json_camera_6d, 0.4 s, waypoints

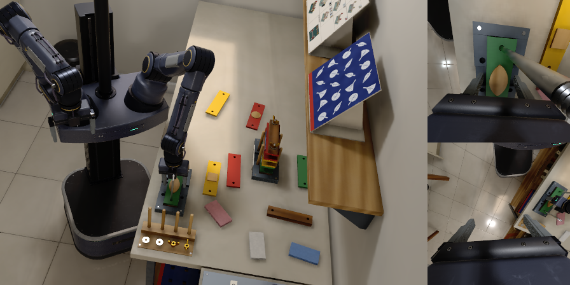R -455 -29 1543, -13 68 72, 90 -22 37, 110. L -155 160 1877, -3 69 72, 99 10 -6, 67. Base. Camera 1535, 13 -68 -72
{"right": {"position": [-0.455, -0.029, 1.543], "rotation": [-0.408, -0.701, 0.585, 0.904, -0.221, 0.366], "gripper": 0.110}, "left": {"position": [-0.155, 0.160, 1.877], "rotation": [0.113, -0.716, 0.689, 0.993, 0.103, -0.056], "gripper": 0.067}, "base": [0.000, 0.000, 0.000]}

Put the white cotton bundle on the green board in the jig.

{"right": {"position": [-0.455, -0.029, 1.543], "rotation": [-0.408, -0.700, 0.585, 0.904, -0.221, 0.366], "gripper": 0.110}, "left": {"position": [-0.138, 0.122, 1.841], "rotation": [0.104, -0.717, 0.689, 0.994, 0.096, -0.050], "gripper": 0.073}, "base": [0.000, 0.000, 0.000]}
